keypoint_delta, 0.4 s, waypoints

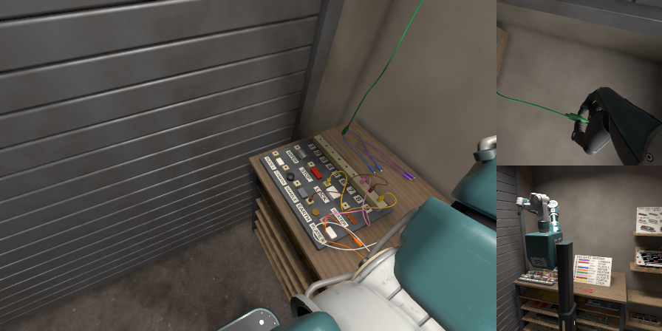R 299 12 476, 81 46 -37, 41 0 91, 2, tips 17 34 107, 19 56 108, 6 45 62, -11 43 55, -22 42 51. Base. Head -25 52. Camera 1593, 0 79 61, 100 0 0

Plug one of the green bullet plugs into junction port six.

R499499499502501505498501497t501507497i502492495m500499501r500500500l500500500 B500500500 E504500
